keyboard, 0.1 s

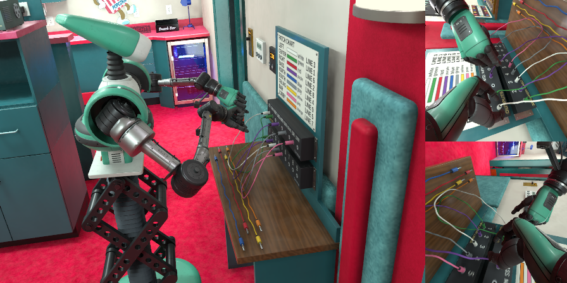R 86 602 1430, 79 61 4, -5 0 100, 12, tips 15 27 124, 15 66 125, 6 43 74, -9 40 66, -21 39 59. L 94 571 1561, 72 63 29, -39 2 92, 13, tips 15 -27 125, 15 -66 126, 7 -44 74, -10 -40 66, -21 -39 60. Base. Camera 1638, -3 41 91, 100 8 0

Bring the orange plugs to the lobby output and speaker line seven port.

R> d4 f2 s22 e4 L> a2 f5 w6 q4 x1
